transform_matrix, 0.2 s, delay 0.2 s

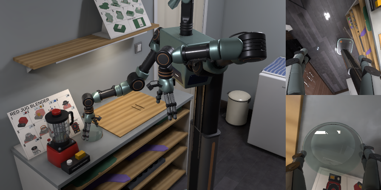R 540 -306 41, -1 0 -100, 65 76 -1, 126, tips 0 -78 143, 12 75 146, -12 75 146. L 314 326 506, 0 0 -100, 0 -100 0, 126, tips 0 75 145, 12 -74 147, -12 -74 147. Base. Camera 790 1354 1158, -30 -83 -46, -94 35 -2
right matrix: -0.760 0.650 -0.005 0.540 0.650 0.760 -0.002 -0.306 0.002 -0.005 -1.000 0.041; gripper: 0.126; thumb: 0.000 -0.078 0.143; index: 0.012 0.075 0.146; middle: -0.012 0.075 0.146
left matrix: 1.000 0.000 -0.002 0.314 0.000 -1.000 0.000 0.326 -0.002 0.000 -1.000 0.506; gripper: 0.126; thumb: 0.000 0.075 0.145; index: 0.012 -0.074 0.147; middle: -0.012 -0.074 0.147
base: 0.000 0.000 0.000

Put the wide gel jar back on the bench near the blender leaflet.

right matrix: -0.760 0.650 -0.004 0.540 0.650 0.760 -0.002 -0.306 0.001 -0.004 -1.000 0.035; thumb: 0.000 -0.077 0.144; index: 0.012 0.074 0.146; middle: -0.012 0.074 0.146
left matrix: 1.000 0.000 -0.002 0.314 0.000 -1.000 0.002 0.326 -0.002 -0.002 -1.000 0.506
